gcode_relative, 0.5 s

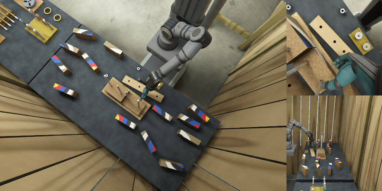R 485 99 86, 86 7 -50, -50 -11 -86, 55, tips 13 6 105, 18 73 105, 4 74 105. Base. Camera 662 231 1296, -16 -11 -98, -60 80 0

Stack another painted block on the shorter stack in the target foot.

G91 G1 X-12.4 Y14.6 Z61.0 A-15.3 B4.5 C30.8 S55.0
